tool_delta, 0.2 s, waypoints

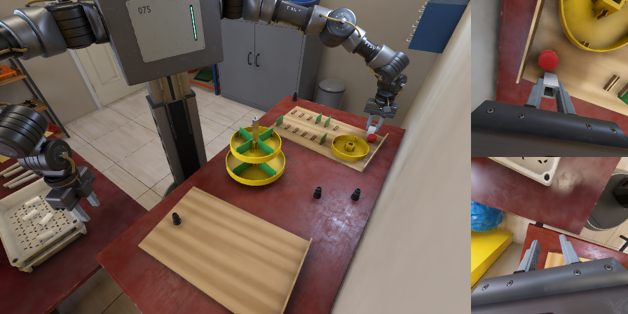R -438 538 387, 0 100 0, 11 0 99, 40. L 567 626 840, 0 100 -1, -84 1 54, 26. Base. Camera 679, -3 68 74, 100 5 0

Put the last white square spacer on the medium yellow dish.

R500500500500500500500 L499502484500500500474 B500500500
